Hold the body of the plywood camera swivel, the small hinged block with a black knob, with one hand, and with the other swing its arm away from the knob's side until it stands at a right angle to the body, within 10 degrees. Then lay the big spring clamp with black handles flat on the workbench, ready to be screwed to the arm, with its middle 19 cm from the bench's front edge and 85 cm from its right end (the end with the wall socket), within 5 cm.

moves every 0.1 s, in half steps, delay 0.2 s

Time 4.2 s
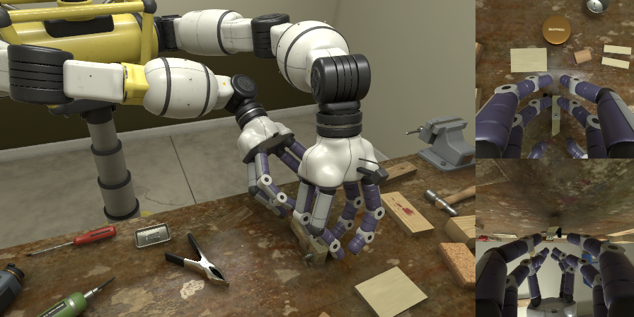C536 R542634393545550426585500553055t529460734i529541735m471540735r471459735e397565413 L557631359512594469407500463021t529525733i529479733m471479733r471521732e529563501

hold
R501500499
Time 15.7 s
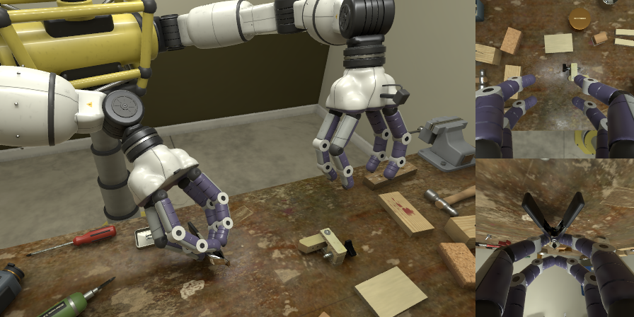C536 R489636360559564451564500577017t529478733i529521732m471510729r471490729e330553367 L575611394511594468406500467090t529558735i529442734m471442734r471558735e550553537

R550470514500514500500
R575466525501520501500
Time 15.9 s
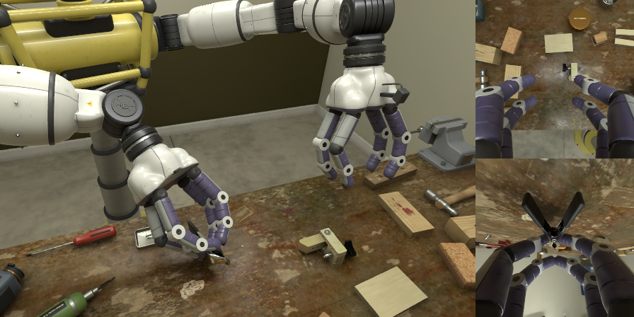C536 R490634360559564450565500576017t529478733i529521732m471510729r471490729e332553368 L575610394511594468406500467090t529558735i529442734m471442734r471558735e550553537

R585472529501524501500e620486559
R589484530499524501500e623492567
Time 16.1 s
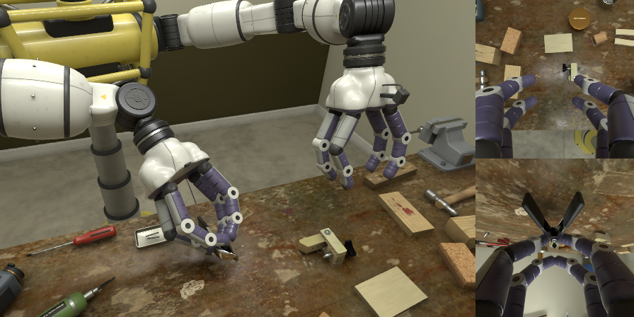C536 R496632361556564448569500573017t529478733i529521732m471510729r471490729e336552369 L575611394511594468406500467090t529558735i529442734m471442734r471558735e550553536

R588492529497522500500e616504569
R583500528497516497500e602514564 L500500500
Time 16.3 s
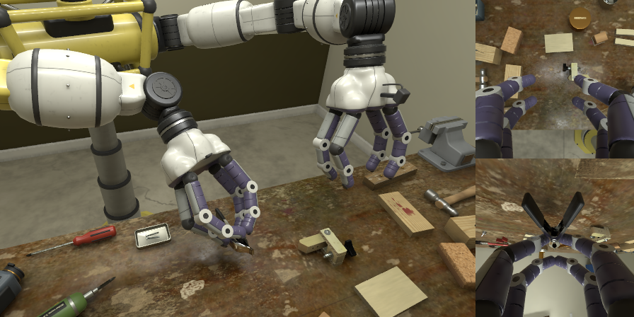C536 R505629364551565444575500566017t529478733i529521732m471510729r471490729e349551375 L575610394511594468406500467090t529558735i529443734m471442734r471558735e550553536

R573508524497510497500
R562516522
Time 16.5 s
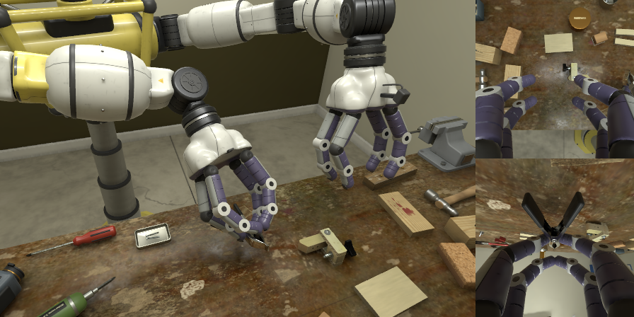C536 R514629367545566440580500560017t529478733i529521732m471510729r471490729e362551383 L575611394511594468406500467090t529558735i529443734m471442734r471558735e550553536

R555520518
R543526512
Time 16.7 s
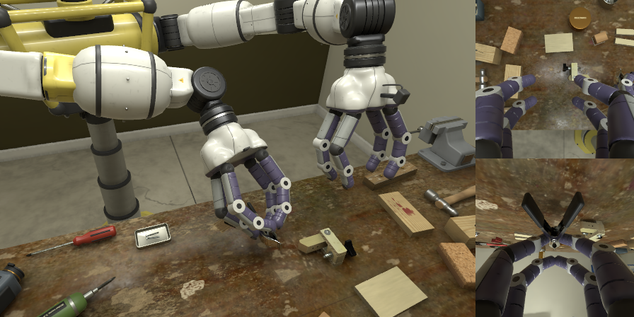C536 R521630369543565438582501558017t529478733i529521732m471510729r471490729e371553389 L575611394511594468406500467090t529558735i529443734m471442734r471558735e550553536

R532530510
R520530508e516518509
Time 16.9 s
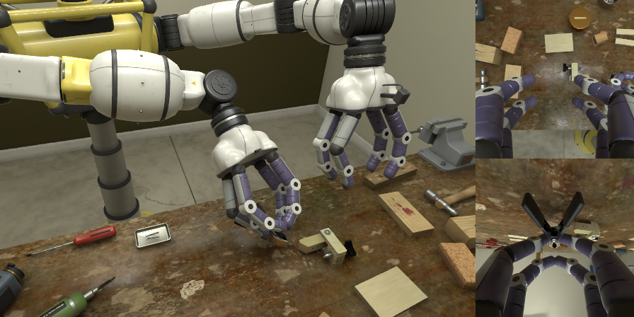C536 R527633371543565438582501557017t529478733i529521732m471510729r471490729e377556393 L575611394511594468406500467090t529558735i529442734m471442734r471558735e550553536

R510530504e507512504
R503534503
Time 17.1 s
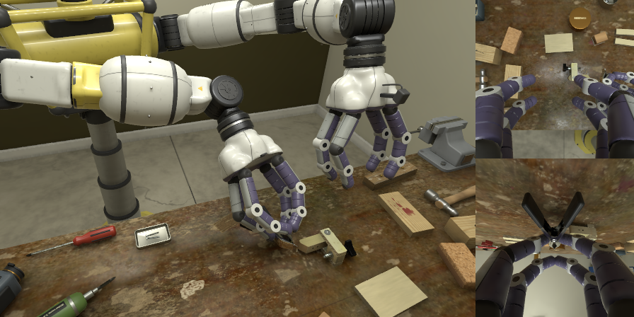C536 R530637372544565437582501557017t529478733i529521732m471510729r471490729e381560396 L575611394511594468406500467090t529558735i529442734m471442734r471558735e550553536

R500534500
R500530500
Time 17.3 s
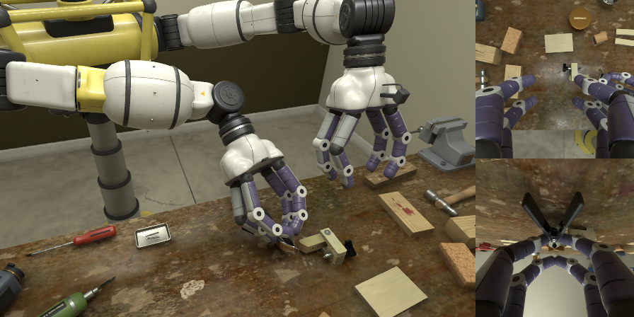C536 R530640372544564437582501558017t529478733i529521732m471510729r471490729e382561396 L575610394511594468406500467090t529558735i529442734m471442734r471558735e550553536

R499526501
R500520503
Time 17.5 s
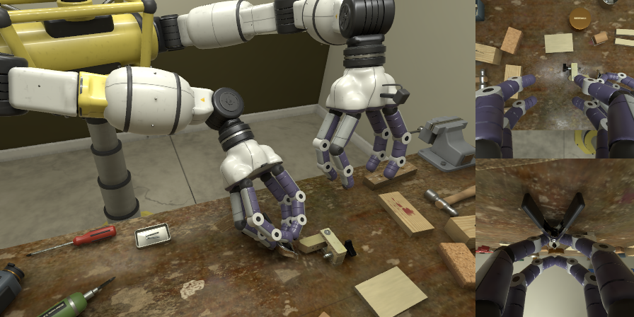C536 R531643372544564437582500558017t529478733i529521732m471510729r471490729e382563396 L575611394511594468406500467090t529558735i529442734m471442734r471558735e550553536

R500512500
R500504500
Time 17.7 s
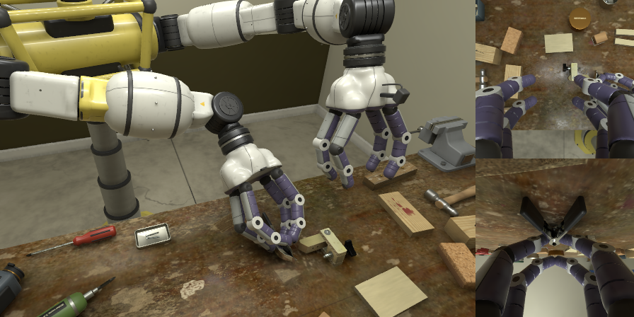C536 R530646372544564438581500558017t529478733i529520732m471510729r471490729e382565396 L575610394511594468406500467090t529558735i529442734m471442734r471558735e550553536

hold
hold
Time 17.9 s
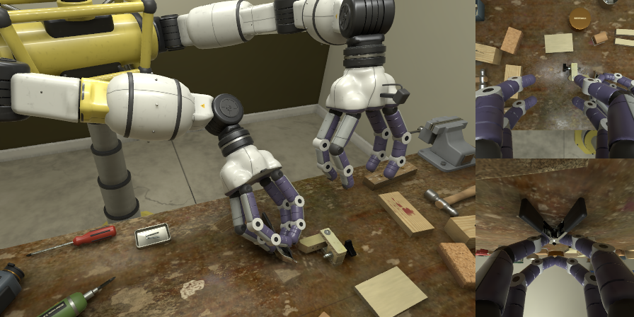C536 R531647372545564438581500558016t529478733i529520732m471510729r471490729e382565396 L575611394511594468406500467090t529558735i529442734m471442734r471558735e550553536

hold
Rt500517493i500478491m500485493r500515493
R500500500t500506498i500492498m500495498r500505498
Rt500499500i500501500m500501500r500499500
R500498500t500497500i500503500m500503500r500497500
R500496500t500495500i500505500m500505500r500495500
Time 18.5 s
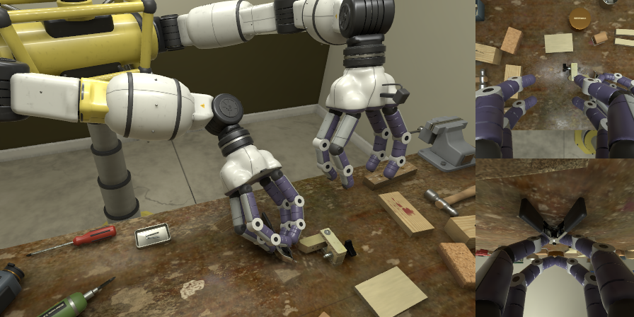C536 R530646372544564438581500558017t529478733i529521733m471510729r471490729e382565395 L575610394511594468406500467090t529558735i529442734m471442734r471558735e550553536

R500492500t500484501i500516501m500520503r500480503
R499480501m500522504r500478504
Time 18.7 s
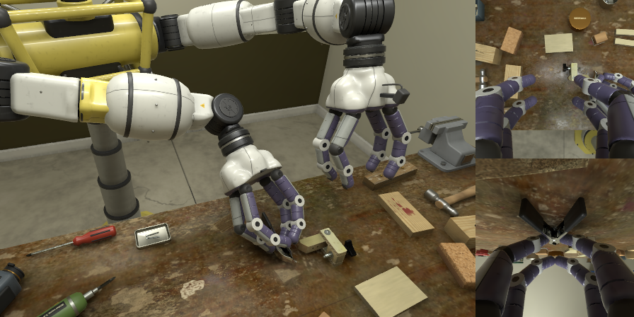C536 R530646372544564438581500558021t529476733i529523733m471512729r471488729e382565395 L575611394511594468406500467090t529558735i529442734m471442734r471558735e550553536

R497464503t500491501m500519504r500481504e496474502
R490448507m500511503r500490503e490462499
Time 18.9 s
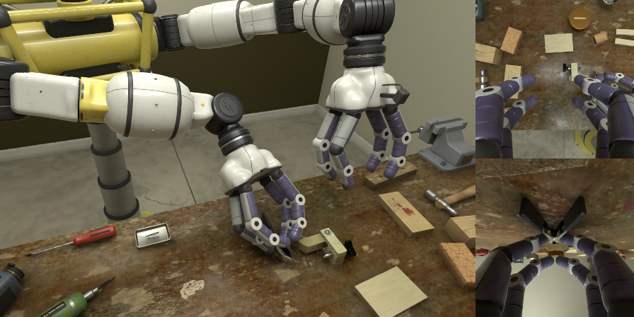C536 R530646372545564438581500558032t529470733i529528733m471517730r471482730e382565395 L575611394511594468406500467090t529558735i529442734m471442734r471558735e550553536

R482438513r500495501e483458495
R473434521m500503501r500497501
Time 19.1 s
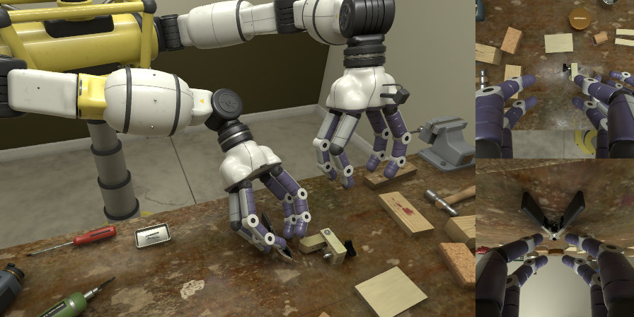C536 R530642372545564438581500558051t529461734i529537734m471533733r471467733e381562395 L575611394511594468406500467090t529558735i529442734m471442734r471558735e550553536

R461438527
R455446534
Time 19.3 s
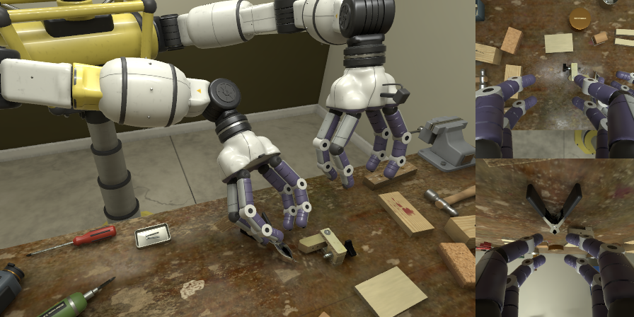C536 R528635374545564438581500558052t529461734i529538734m471537734r471463734e379558395 L575610394511594468406500467090t529558735i529442734m471442734r471558735e550553537

R453458536m500501500
R455470534e477462495
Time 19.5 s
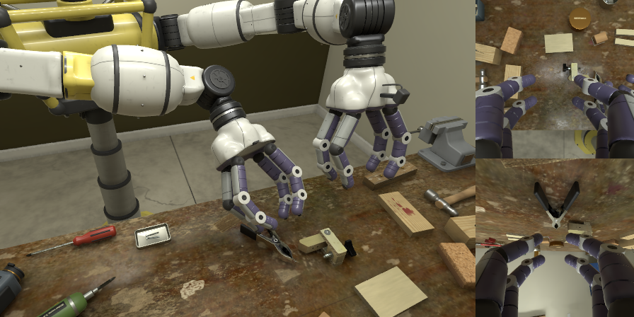C536 R524628377545564438581500559052t529461734i529539734m471538735r471462734e376553393 L575611394511594468406500467090t529558735i529442734m471442734r471558735e550553537

R459478530
R460484529
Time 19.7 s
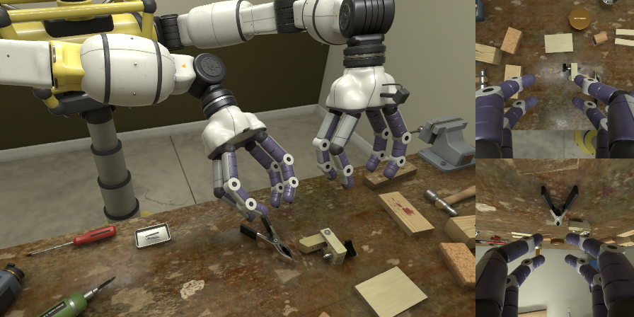C536 R519623381546564438581499559052t529461734i529539734m471538735r471462735e373549392 L575610394511594467406500467090t529558735i529442734m471442734r471558735e550553537

R466490525
R479494514
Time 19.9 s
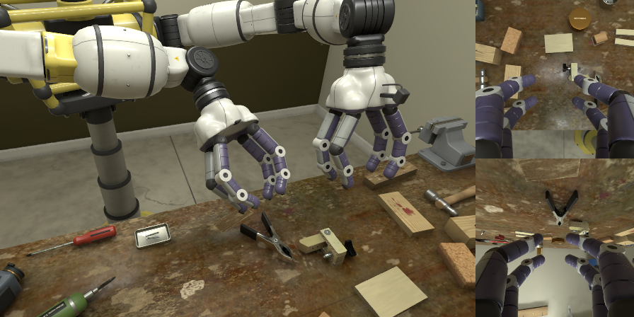C536 R515621384546563438581499559052t529461734i529539734m471539735r471462735e370546391 L575611394511594468406500467090t529558735i529442734m471442734r471558735e550553537

hold
hold
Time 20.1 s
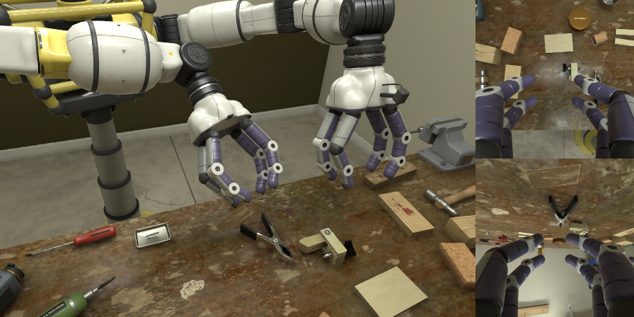C536 R511620387546564438581499559052t529461734i529539734m471539735r471462735e368544390 L575610394511594467406500467090t529558735i529442734m471442734r471558735e550553537

hold
hold
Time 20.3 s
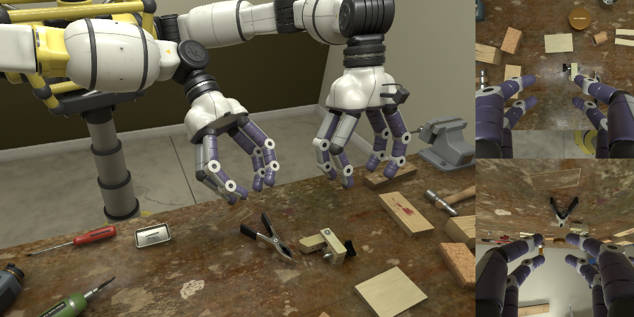C536 R510619388545564438581500558052t529461734i529539734m471539735r471462735e368544390 L575610394511594468406500467090t529558735i529442734m471442734r471558735e550553537

hold
hold
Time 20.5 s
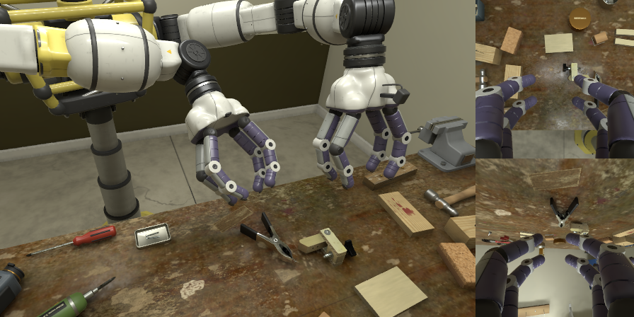C536 R510619388545564438581500558052t529461734i529539734m471539735r471462735e368544390 L575611394511594468406500467090t529558735i529442734m471442734r471558735e550553536

R497502500
hold
hold
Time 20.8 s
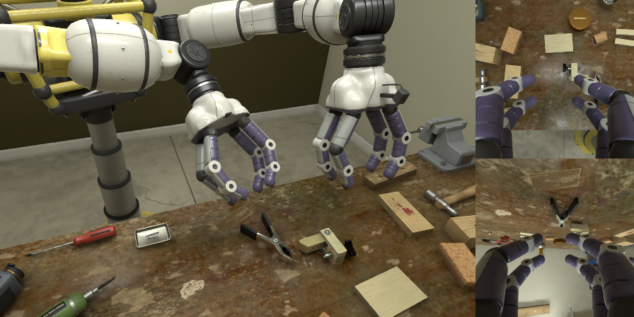C536 R510619388545564438581500558052t529461734i529539734m471539735r471462735e368544390 L575611394511594468406500467090t529558735i529442734m471442734r471558735e550553536

hold
hold
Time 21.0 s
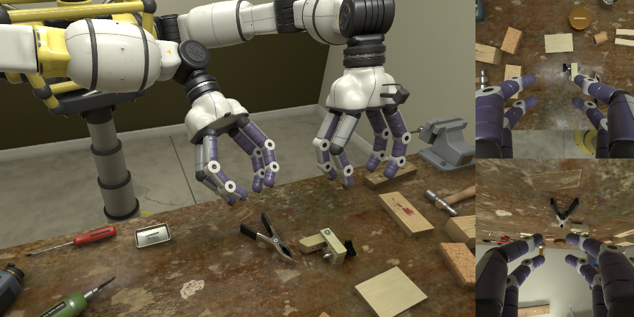C536 R509620388545564438581500558052t529461734i529539734m471539735r471462735e368544390 L575610394511594468406500467090t529558735i529442734m471442734r471558735e550553536

hold
hold
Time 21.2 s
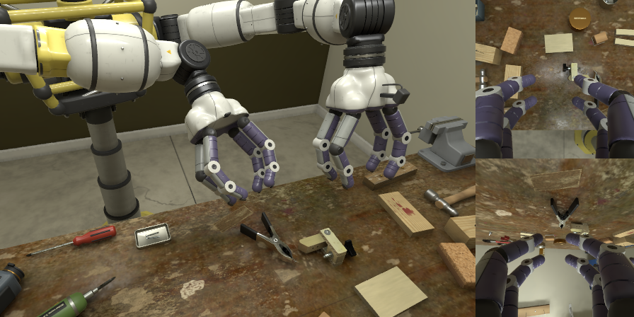C536 R510620388545564438581500558052t529461734i529539734m471539735r471462735e368544390 L575611394511594468406500467090t529558735i529442734m471442734r471558735e550553536

hold
hold
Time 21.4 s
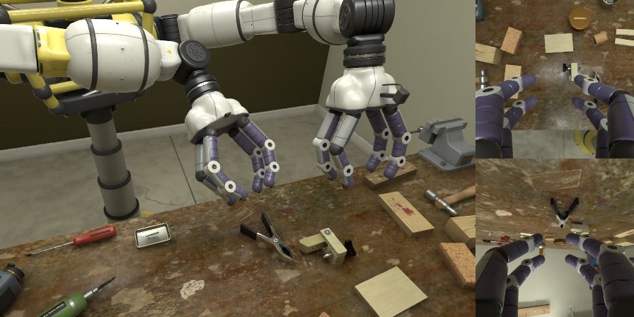C536 R510620388545564438581500558052t529461734i529539734m471539735r471462735e368544390 L575610394511594468406500467090t529558735i529442734m471442734r471558735e550553536

hold
hold
